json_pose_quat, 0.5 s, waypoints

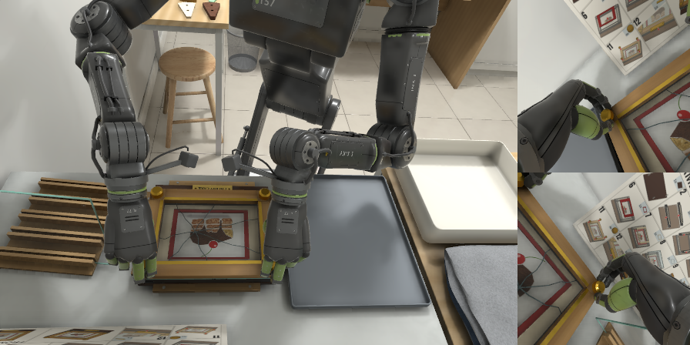R 621 -50 860, 11 -12 -99, 74 67 1, 17, tips 14 31 124, 24 64 125, 6 61 125, -10 43 56, -22 41 51. L 519 158 859, 0 -1 -100, -93 -36 0, 18, tips 15 -31 124, 24 -63 125, 7 -64 125, -10 -43 56, -22 -42 51. Base. Camera 828 209 1452, -64 -20 -75, -39 92 9
{"right": {"position": [0.621, -0.050, 0.860], "rotation": [0.076, 0.404, 0.911, -0.031], "gripper": 0.017, "thumb": [0.014, 0.031, 0.124], "index": [0.024, 0.064, 0.125], "middle": [0.006, 0.061, 0.125], "ring": [-0.010, 0.043, 0.056], "little": [-0.022, 0.041, 0.051]}, "left": {"position": [0.519, 0.158, 0.859], "rotation": [0.002, 0.824, -0.566, 0.003], "gripper": 0.018, "thumb": [0.015, -0.031, 0.124], "index": [0.024, -0.063, 0.125], "middle": [0.007, -0.064, 0.125], "ring": [-0.010, -0.043, 0.056], "little": [-0.022, -0.042, 0.051]}, "base": [0.000, 0.000, 0.000]}

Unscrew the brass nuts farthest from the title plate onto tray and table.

{"right": {"position": [0.620, -0.050, 0.859], "rotation": [0.048, 0.784, 0.615, -0.068], "gripper": 0.001, "thumb": [0.016, 0.043, 0.121], "index": [0.023, 0.059, 0.124], "middle": [0.006, 0.057, 0.124], "ring": [-0.010, 0.041, 0.061], "little": [-0.021, 0.039, 0.055]}, "left": {"position": [0.519, 0.160, 0.860], "rotation": [0.002, 0.462, -0.887, 0.001], "gripper": 0.003, "thumb": [0.016, -0.043, 0.121], "index": [0.023, -0.058, 0.124], "middle": [0.006, -0.060, 0.124], "ring": [-0.010, -0.041, 0.061], "little": [-0.021, -0.039, 0.055]}}
